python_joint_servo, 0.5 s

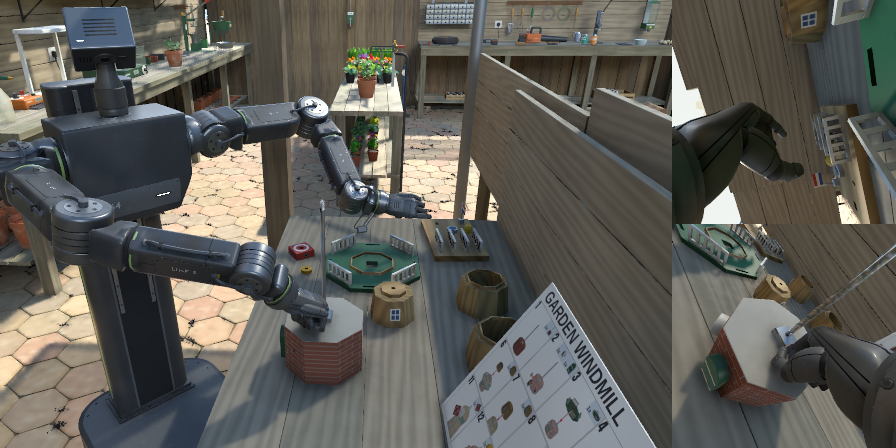R joints 84 1 -99 48 114 -46 -37, 601 108 91, 0 2 -100, 27 96 2, 0, tips 29 55 84, 18 36 53, 4 34 54, -8 32 49, -19 32 46. L joints -13 93 -20 107 -4 -70 58, 426 630 124, -4 89 -46, -96 -15 -22, 27, tips 13 -12 105, 13 -67 106, 5 -37 63, -9 -34 56, -18 -33 50. Torso joints 637. Base. Camera 1224 -362 676, -69 59 -42, 66 75 -1
right.servo_j([1.462, 0.011, -1.732, 0.839, 1.994, -0.808, -0.649])
right.gripper.move(0.000)
right.move_thumb(0.029, 0.055, 0.084)
right.move_index(0.018, 0.036, 0.053)
right.move_middle(0.004, 0.034, 0.054)
right.move_ring(-0.008, 0.032, 0.049)
right.move_little(-0.019, 0.032, 0.046)
left.servo_j([-0.228, 1.621, -0.352, 1.868, -0.067, -1.217, 1.005])
left.gripper.move(0.027)
left.move_thumb(0.013, -0.012, 0.105)
left.move_index(0.013, -0.067, 0.106)
left.move_middle(0.005, -0.037, 0.063)
left.move_ring(-0.009, -0.034, 0.056)
left.move_little(-0.018, -0.033, 0.050)
torso.move(0.637)
base.move(0.000, 0.000, 0.000)

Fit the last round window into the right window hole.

right.servo_j([1.446, -0.010, -1.746, 0.806, 1.985, -0.809, -0.659])
right.move_thumb(0.029, 0.040, 0.096)
right.move_middle(0.005, 0.034, 0.054)
right.move_ring(-0.008, 0.032, 0.050)
right.move_little(-0.018, 0.031, 0.046)
left.servo_j([-0.131, 1.605, -0.363, 1.616, 0.156, -1.084, 1.407])
left.move_thumb(0.013, -0.011, 0.105)
left.move_index(0.013, -0.066, 0.106)
left.move_middle(0.004, -0.037, 0.062)
left.move_little(-0.017, -0.033, 0.050)
torso.move(0.636)
